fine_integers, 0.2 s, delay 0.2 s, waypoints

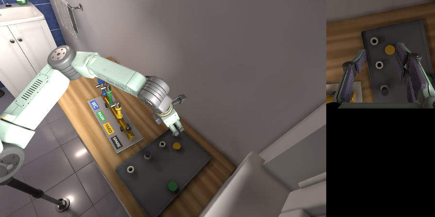R 766 -188 165, 43 -6 -90, -13 -99 0, 56. Base. Camera 460 -422 688, 46 47 -75, 78 -62 10
76637,-18812,16546,30258,-1979,6960,5570,0,0,0

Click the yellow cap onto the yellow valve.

78087,-21905,9659,30162,-2318,6936,5570,-20,8,-1
